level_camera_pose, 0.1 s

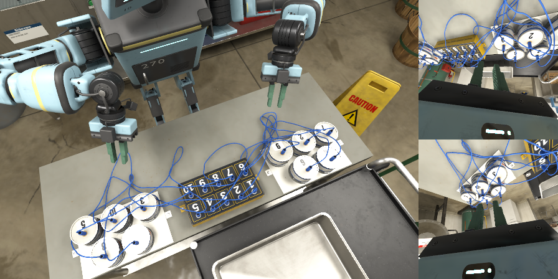R -269 634 252, -6 82 -57, 99 -1 -11, 22. L 204 642 447, -6 82 -56, 99 0 -10, 22. Base. Camera 876, -1 90 44, 100 1 0
R433659313494582443599499489022 L551661362494582444599500490022 B500500500

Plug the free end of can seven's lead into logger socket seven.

L553660363494583444600500490022
